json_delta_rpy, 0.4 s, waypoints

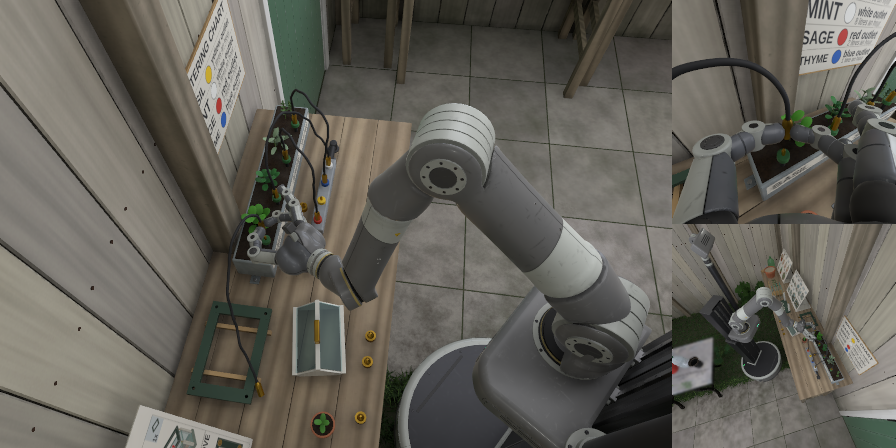R 694 195 170, 97 5 -26, 5 -100 0, 6, tips 0 -12 157, 30 93 177, 0 18 160, -30 93 177. Base. Camera 164 471 1150, 36 -35 -87, -73 -68 -3

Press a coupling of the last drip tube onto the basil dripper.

{"arm": {"position": {"x": -1.0, "y": 0.8, "z": -6.2}, "rotation": {"roll": 0.1, "pitch": -0.5, "yaw": 0.0}, "grip": 0.00, "thumb": {"thumb_x": 0.0, "thumb_y": 10.1, "thumb_z": -7.0}, "index": {"index_x": 0.0, "index_y": 1.0, "index_z": -0.9}, "middle": {"middle_x": 0.0, "middle_y": -14.0, "middle_z": -7.1}, "ring": {"ring_x": 0.0, "ring_y": 0.2, "ring_z": 0.0}}}
